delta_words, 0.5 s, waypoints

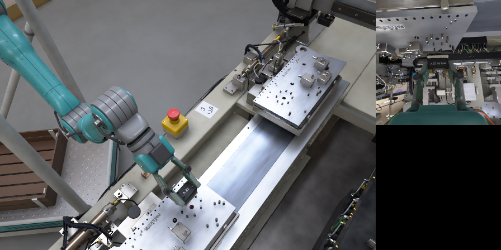R -43 605 255, 58 66 -49, 65 -1 76, 41. Camera 834, -5 81 58, 100 6 0

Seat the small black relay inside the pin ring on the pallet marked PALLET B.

R right 10 down 33 near 9 tipaway 10 tipleft 3 close 9
